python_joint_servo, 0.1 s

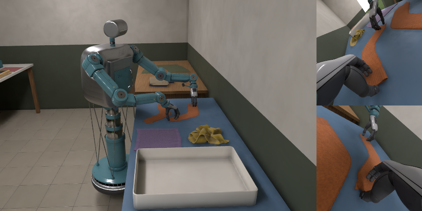R joints 52 7 -68 69 46 -48 -2, 506 62 15, 2 3 -100, 56 83 3, 40, tips 15 19 124, 21 74 125, 4 74 125. L joints 45 24 14 41 47 -83 -87, 542 399 15, 2 -2 -100, -55 83 -3, 40, tips 16 -19 124, 21 -74 125, 4 -74 125. Torso joints 345. Base. Camera 1241 -1480 791, -45 81 -37, 88 48 -2
right.servo_j([0.905, 0.126, -1.178, 1.209, 0.805, -0.836, -0.040])
right.gripper.move(0.040)
right.move_thumb(0.015, 0.019, 0.124)
right.move_index(0.021, 0.074, 0.125)
right.move_middle(0.004, 0.074, 0.125)
left.servo_j([0.793, 0.418, 0.253, 0.722, 0.815, -1.448, -1.523])
left.gripper.move(0.040)
left.move_thumb(0.016, -0.019, 0.124)
left.move_index(0.021, -0.074, 0.125)
left.move_middle(0.004, -0.074, 0.125)
torso.move(0.345)
base.move(0.000, 0.000, 0.000)

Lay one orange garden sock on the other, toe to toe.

right.servo_j([0.905, 0.120, -1.182, 1.197, 0.804, -0.836, -0.043])
right.gripper.move(0.039)
right.move_thumb(0.015, 0.020, 0.124)
right.move_index(0.021, 0.073, 0.125)
right.move_middle(0.004, 0.073, 0.125)
left.servo_j([0.798, 0.418, 0.252, 0.703, 0.814, -1.440, -1.533])
left.gripper.move(0.039)
left.move_thumb(0.015, -0.020, 0.124)
left.move_index(0.021, -0.073, 0.125)
